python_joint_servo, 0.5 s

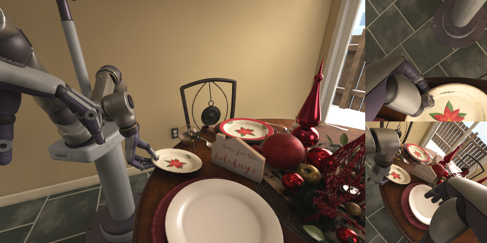R joints 40 27 37 22 100 -83, 397 -586 308, 0 -1 -100, 71 71 -1, 106, tips 16 -12 136, 28 115 137, 5 116 138, -18 116 134. L joints -63 83 46 -20 71 -80, 424 -276 56, 64 35 -68, 59 33 73, 0, tips 17 -44 136, 23 -58 138, 5 -58 137, -12 -55 134. Camera 661 -787 439, -20 90 -39, 98 20 -6
right.servo_j([0.703, 0.474, 0.648, 0.380, 1.740, -1.452])
right.gripper.move(0.106)
right.move_thumb(0.016, -0.012, 0.136)
right.move_index(0.028, 0.115, 0.137)
right.move_middle(0.005, 0.116, 0.138)
right.move_ring(-0.018, 0.116, 0.134)
left.servo_j([-1.093, 1.445, 0.801, -0.356, 1.238, -1.397])
left.gripper.move(0.000)
left.move_thumb(0.017, -0.044, 0.136)
left.move_index(0.023, -0.058, 0.138)
left.move_middle(0.005, -0.058, 0.137)
left.move_ring(-0.012, -0.055, 0.134)

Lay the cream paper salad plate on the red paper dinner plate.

right.servo_j([0.704, 0.474, 0.647, 0.381, 1.741, -1.452])
left.servo_j([-1.145, 1.286, 0.920, -0.536, 1.315, -1.379])
left.move_thumb(0.018, -0.054, 0.133)
left.move_index(0.023, -0.053, 0.135)
left.move_middle(0.005, -0.055, 0.136)
left.move_ring(-0.012, -0.054, 0.133)
